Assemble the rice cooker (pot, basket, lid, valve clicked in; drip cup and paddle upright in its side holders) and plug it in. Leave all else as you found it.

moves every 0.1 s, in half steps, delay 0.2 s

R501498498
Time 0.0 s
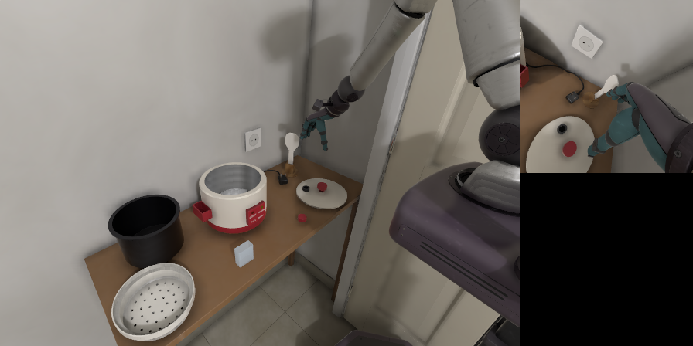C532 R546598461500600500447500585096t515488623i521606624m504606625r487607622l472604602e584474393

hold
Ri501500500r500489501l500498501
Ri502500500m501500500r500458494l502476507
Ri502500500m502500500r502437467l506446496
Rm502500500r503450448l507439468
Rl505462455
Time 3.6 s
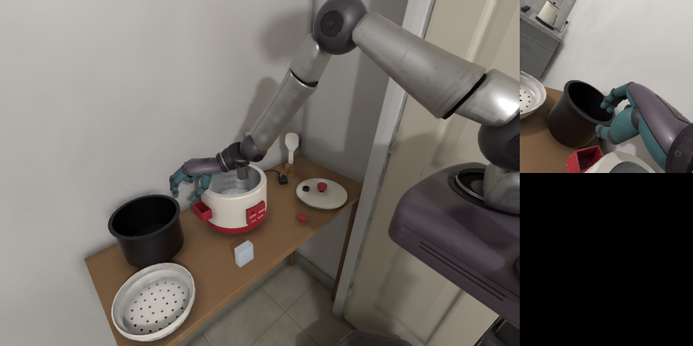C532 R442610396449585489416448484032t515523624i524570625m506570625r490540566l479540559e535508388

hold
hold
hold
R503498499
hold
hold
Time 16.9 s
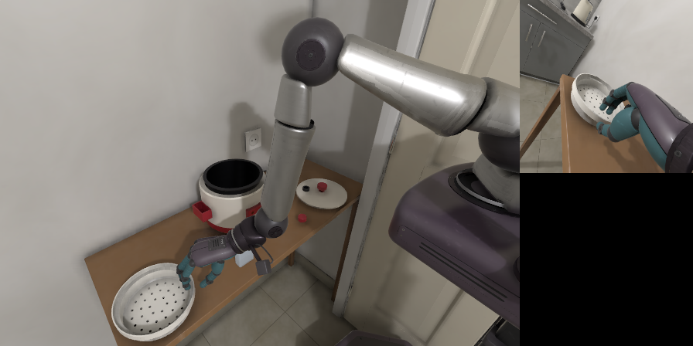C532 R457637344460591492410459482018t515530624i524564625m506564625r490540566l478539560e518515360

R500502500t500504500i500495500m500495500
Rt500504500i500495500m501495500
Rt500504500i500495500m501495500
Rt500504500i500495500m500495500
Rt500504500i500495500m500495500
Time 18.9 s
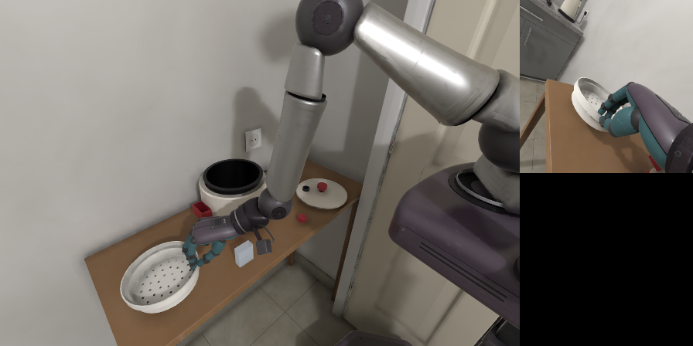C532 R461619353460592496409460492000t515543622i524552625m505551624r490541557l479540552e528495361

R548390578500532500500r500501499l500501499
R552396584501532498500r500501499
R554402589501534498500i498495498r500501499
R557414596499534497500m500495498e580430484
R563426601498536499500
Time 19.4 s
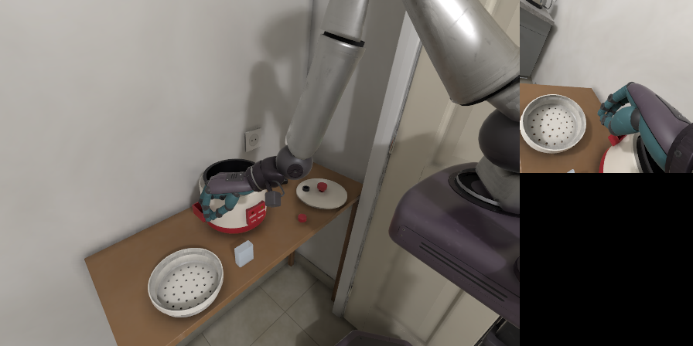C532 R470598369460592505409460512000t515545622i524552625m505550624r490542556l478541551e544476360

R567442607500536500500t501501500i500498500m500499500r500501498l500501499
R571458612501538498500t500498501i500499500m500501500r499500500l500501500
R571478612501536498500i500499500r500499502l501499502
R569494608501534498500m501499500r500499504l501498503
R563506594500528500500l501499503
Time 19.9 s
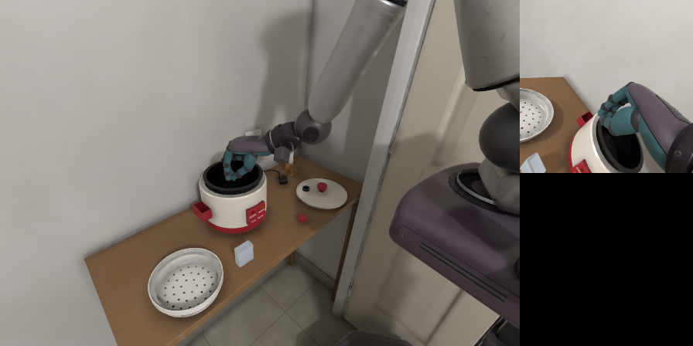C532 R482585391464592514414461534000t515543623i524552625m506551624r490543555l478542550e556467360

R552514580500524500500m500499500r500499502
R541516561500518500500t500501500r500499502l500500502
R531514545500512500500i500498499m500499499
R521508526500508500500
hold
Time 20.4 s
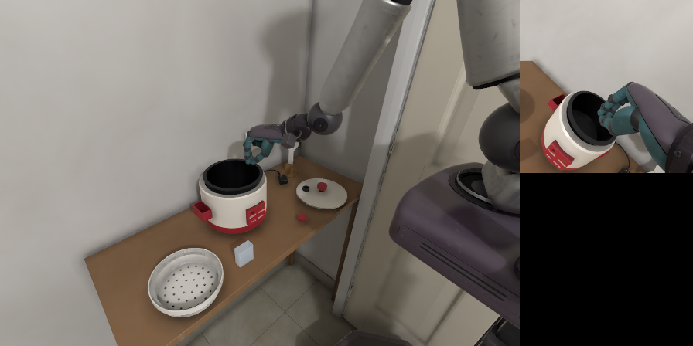C532 R493587408467592520422461549000t515542623i524552625m506551625r490541560l478541554e557469365

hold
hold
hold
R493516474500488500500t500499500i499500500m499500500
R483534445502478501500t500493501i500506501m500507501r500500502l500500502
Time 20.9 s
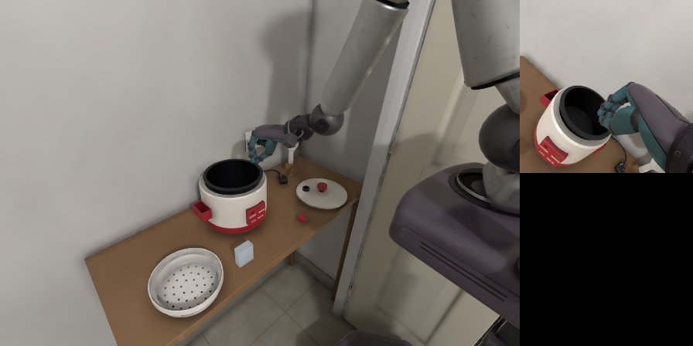C532 R494588410468592521423462551000t515542624i524552625m507551625r490541560l478541555e557469365

R473556415502466501500t500487501i500513501m500514501r500498503
R466568398502458501500t500486500i500514500m500515500r500498504
R464576388499454502500t500490500m500510500r500499503l500500502
R463580385499452502500m500504500
R463584385499452502500r500501502l501499502e426576514
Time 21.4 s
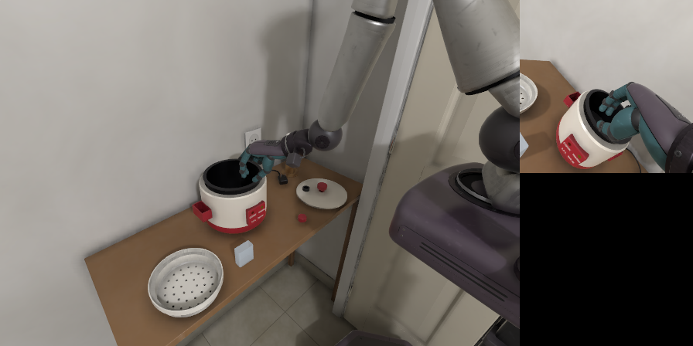C532 R489598395464592514414461533023t515528624i524566625m506566625r490539564l478540557e548476369

R463586387501452503500r500501501
R462588389499452502500
R464590393499452502500
R469586402499456502500
R473578415499460502500
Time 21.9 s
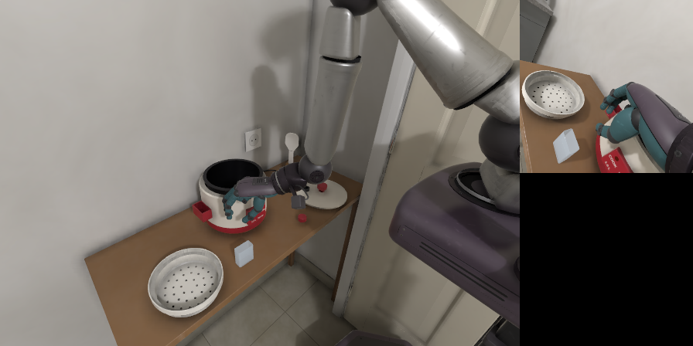C532 R480616372460592501408460503026t515526624i524567625m506567625r490540566l479540559e534492371

R479566429499466502500
R484552447499474502500
R492534467
hold
R501504494502496501500
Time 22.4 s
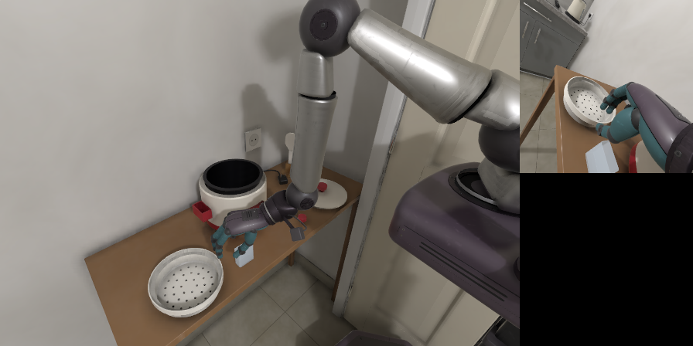C532 R476629358460592492410460483026t515526624i524567625m506567625r490540566l479540559e526505371

hold
R503500499
R503500499500500500500
R501502498
R496514498
R490528497497500501500
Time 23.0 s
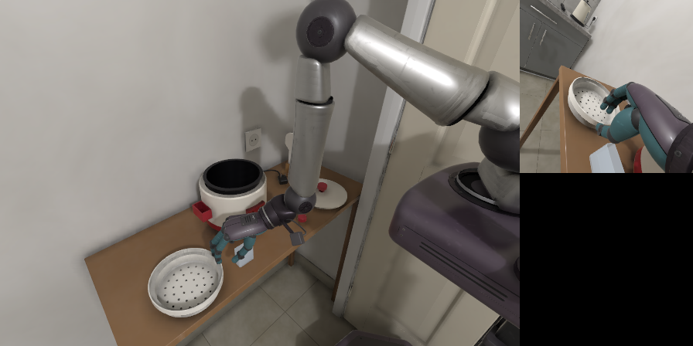C532 R475630358460591492411460481026t515526624i524567625m506567625r490540566l479540559e526506371

R487538496
R485540495t500505500i500495500m500495500
R487538496
R489532495t500505500i500495500m500495500
R493520496t500504500i500495500m500495500
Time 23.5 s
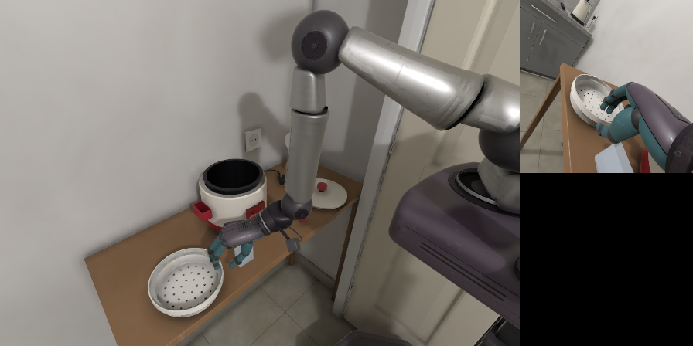C532 R473636357460591491411459481021t515528624i524565625m506565625r490540566l479540559e523514372

R498510499t499504500i500495500m500495500
Rt499504500i500495500m500495500
Rt500504500i500495500m500495500
Rt500504500i500495500m500495500
Rt500505500i500495500m500494500
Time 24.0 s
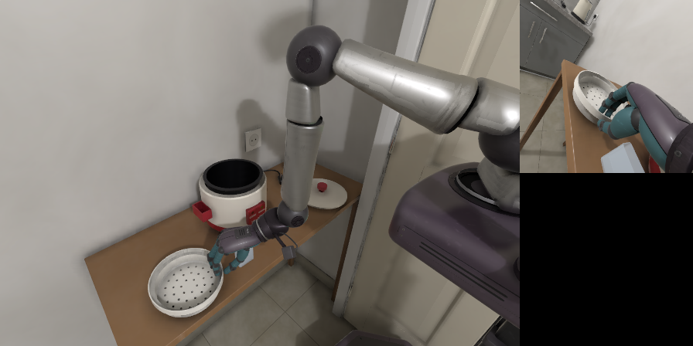C532 R471639357460591491411459481007t515535624i524557625m506557625r490540566l479540559e522516372

Rt500502500i500499500m500498499
Rt501508497i499498498m500496497r500500499
Rt501509497i499497498r500500497l500500498
Rt501511496i499494498m499494498
Rt501511497r500500497l500500497
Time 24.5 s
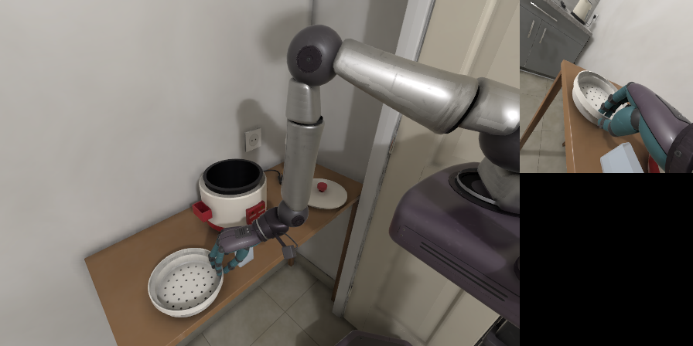C532 R471639357460591491411459481002t515537624i523553625m507555625r490540566l479540559e522516372

Rt501512496i499493498m499494498r500500497
R503498499t501514495m500494498l500500498
R503490499t501515495i498493497r500501498l500501498
R503476499
R503458499t501517494i498492497m499493497r500501498l500501498e508462488
R503446499t502518494i498491497r500501498l500501498
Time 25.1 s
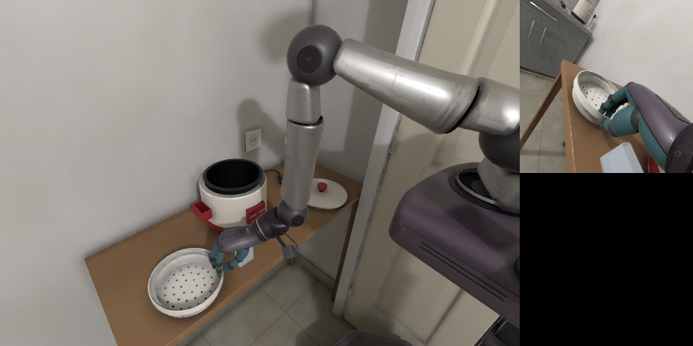C532 R471639357460591491411459481000t515538624i524552625m507553625r490541560l478540555e523515372

R503442499t502519493i497490496m499492496r500501498
R503446499
R503462499t502520492m499490495r499501498l500500499
R503478499
hold
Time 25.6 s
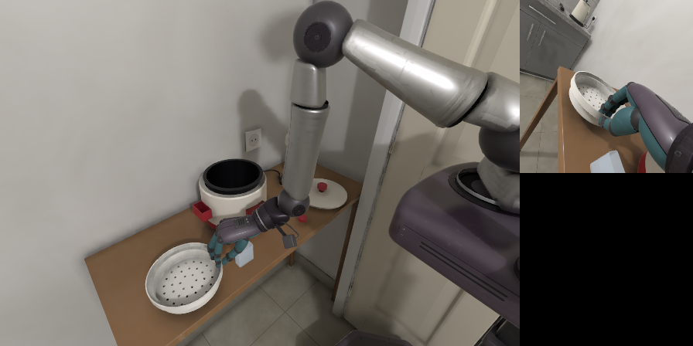C532 R471629357460591491411459481000t514539624i523552625m506554626r490542558l478541552e525505370

hold
hold
R502476501500502500500
R503450504500504500500
R509416513500510500500
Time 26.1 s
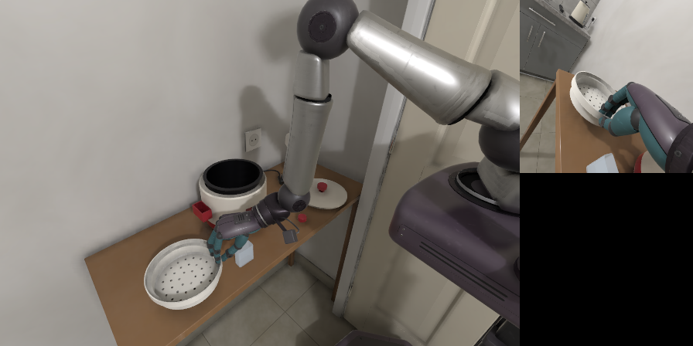C532 R471627357460591491411459481000t514539624i523552625m506553626r490542557l478541552e526504369

R514392525500520500500
R522376540500528500500
R526370551500536500500
R530368560500540500500
R533372568500542500500
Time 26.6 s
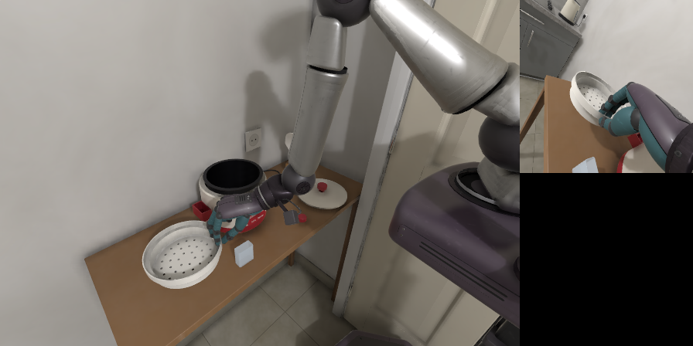C532 R473610361460592496409460492000t514539624i523552625m506553626r490542557l478541552e537485366

R537378577500544500500
R543392589501546498500
R548422605501546498500
R554454616499544497500e547470486
R556488624498542499500
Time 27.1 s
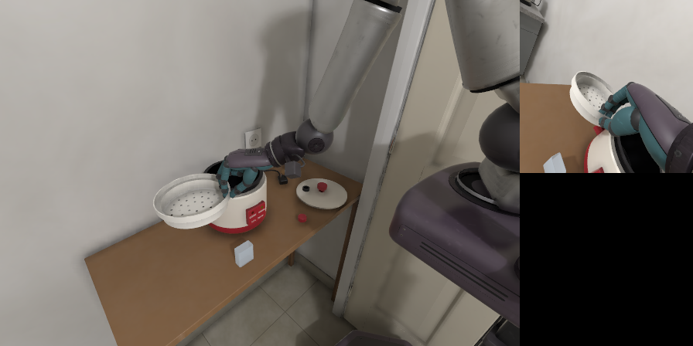C532 R480586377461592508410460519000t514539624i523552625m506553626r490542557l478541552e556467358

R556508624500540500500i498489495m500491496r500501499l500500499
R551520613500536500500
R545524598503530499500
R536522576503524499500
R528518556503518499500
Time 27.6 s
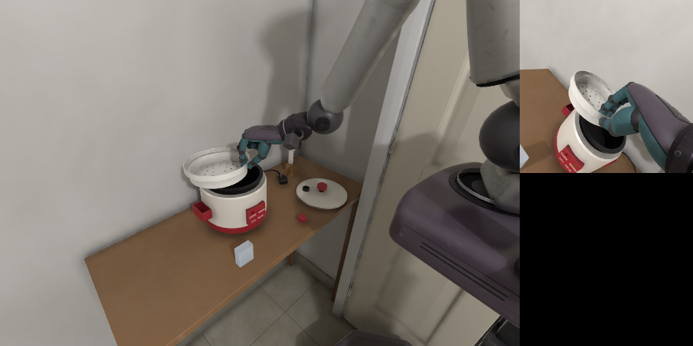C532 R490585401466592517418462543000t514539624i523551625m507554626r490543556l478541551e557467362

R519510534500512500500
hold
hold
hold
R503498499502500501500
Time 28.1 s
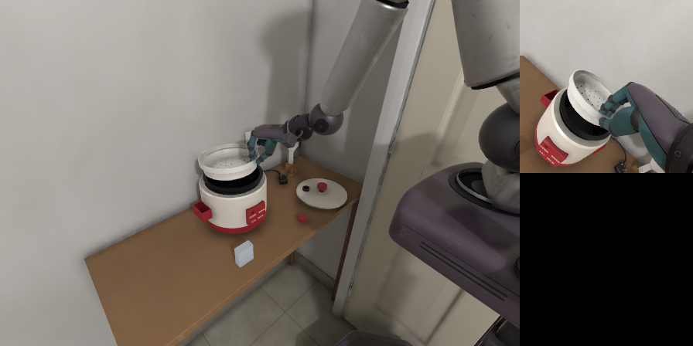C532 R494588410468592521423462551000t514539624i523551625m507554626r490543556l478541551e556469364

hold
hold
R507504504502500496500
R512512508504500493500
R512520508505500494500
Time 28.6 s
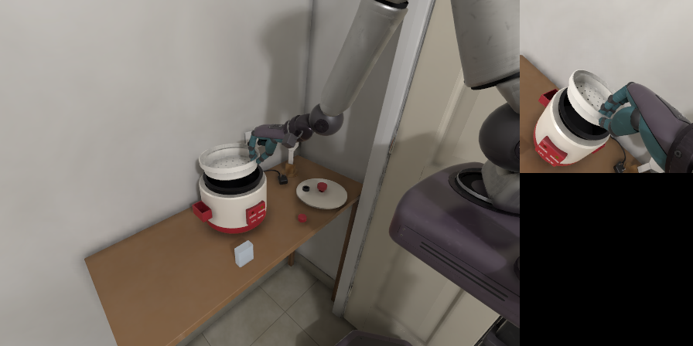C532 R494588411469592522423462551000t514539624i523551625m507554626r490543556l478541551e555469364

R508524506
R504524502
R502526501503500504500t504520492i498491496
R502526501504500506500
R504530500504500509500
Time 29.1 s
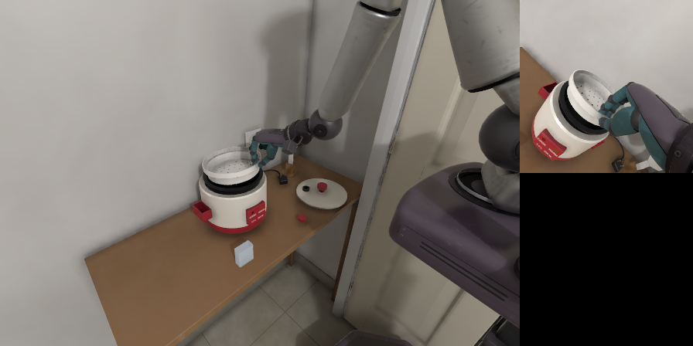C532 R495593412471593524422463550000t514539624i524551625m507554626r490543556l478541551e552472366

R507532499505500512500
R508534497505500512500
R509536496504500511500
R509532496503500508500
R508522497502500505500
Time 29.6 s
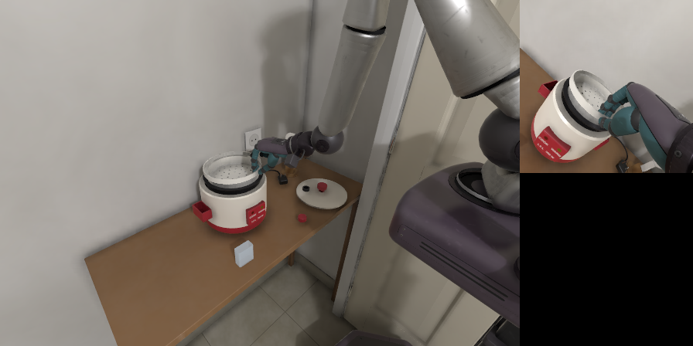C532 R496599412465590527424456549000t515539624i524551625m507554626r490543556l478541551e545479370

hold
hold
hold
hold
R503494499t502510497i498495498m499495498
R503490499t500501500i500499500m500499500
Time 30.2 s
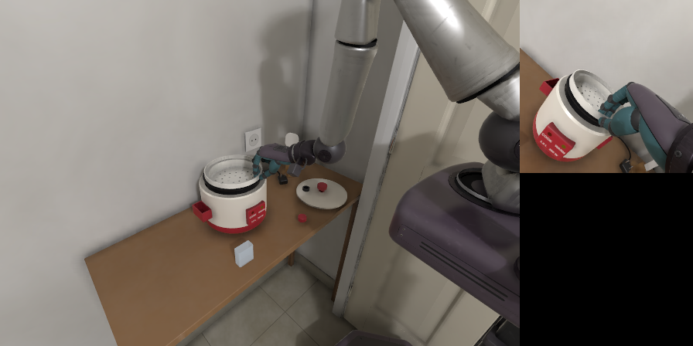C532 R496602412463589527425454548000t515539624i524551625m507554626r490543556l478541551e543483372

Rt500498500i500502500m500502500
R504490497t500496500i500504500m500504500
R510474494t500490500i501512500m500511499r500499502l500500501
R522454491t500489499i500514499m500512498r500500504l501497503
R547450504495506497500t500494500i500509500m500507499r500499504l501498505
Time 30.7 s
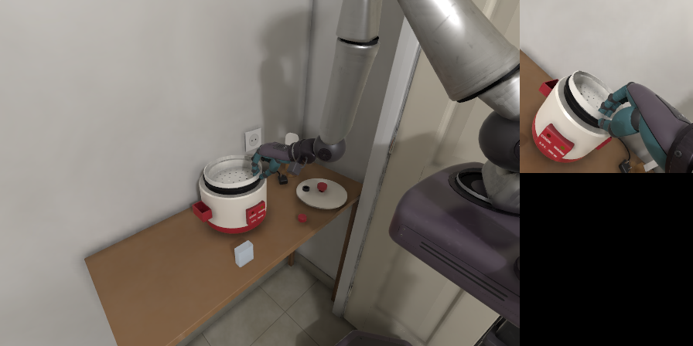C532 R497600412463589527425454548010t515533625i524557625m507559626r490543556l478541551e544481371

R572460522492514494500i499504500r500497504l501499503
R590492547485522490500t500488500i499512500m500512500r500497504l501500502
R600524564482528487500t500483500i500517500m500517500r500499505l500501503
R605550573480532486500i500514500
R606564573479532485500r500500502l500500503e504528554
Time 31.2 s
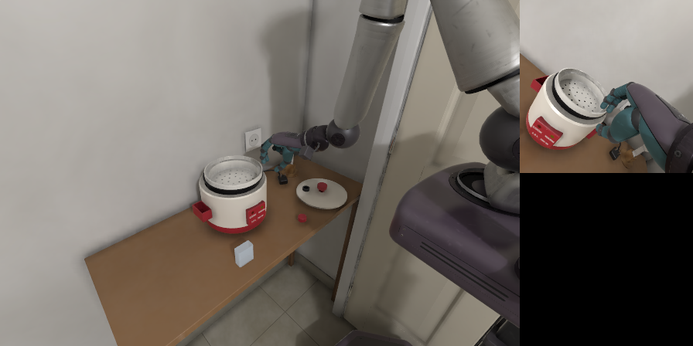C532 R510595417470592525429461558044t515518625i524577625m507577625r490540563l479539556e553474372

R606568573479532485500r500500501e504534558
R606570573479532485500
R605572575479532483500
R604574574479532483500
R602574573481532484500
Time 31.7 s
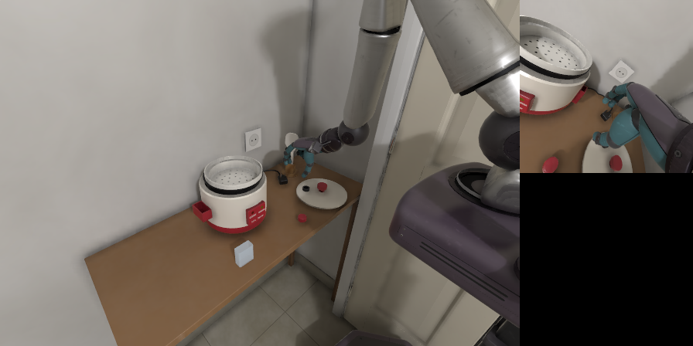C532 R531609431484598516440478577058t514510625i524583625m507584625r490540566l478539559e555480384

R599574570480532486500
R591566564482528487500
R580558556486526488500
R565546544489520490500
R550536534490516493500
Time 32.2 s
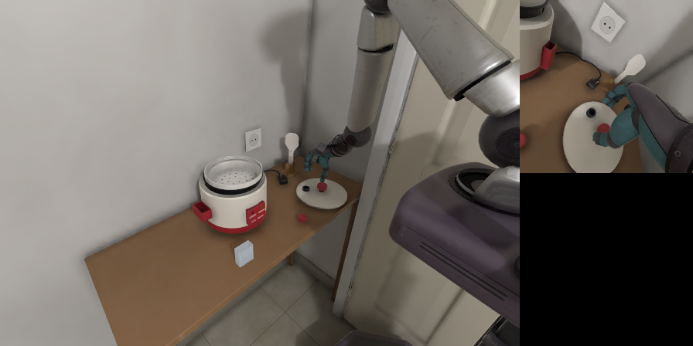C532 R550624445496600504456494590058t514510625i524583625m507584625r490540566l478539559e560489397

R532522521
hold
hold
hold
hold
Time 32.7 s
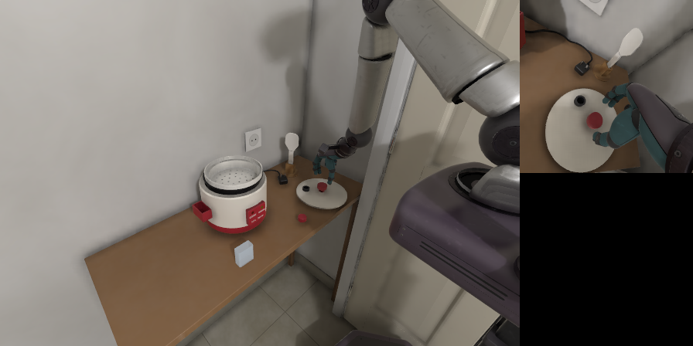C532 R556629449500600500463500593058t514510625i524583625m507584625r490540566l478539559e562493401

R503518499
R503536499501502498500
R502548501
R500548500t501505500i500495500m500495500
R500542500
R503536499500500500500t500505500i500495500m500495500
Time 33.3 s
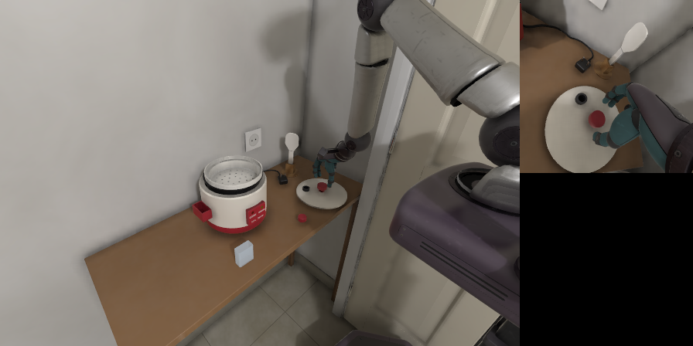C532 R556634449500600500463500593058t514510625i524583625m507583625r490540566l478539559e559499404

R503524499t500504500i500495500m500495500
Rt500504500i500495500m500495500
Rt500504500i500495500m500495500
Rt500504500i500495500m500495500
Rt500504500i500495500m500495500
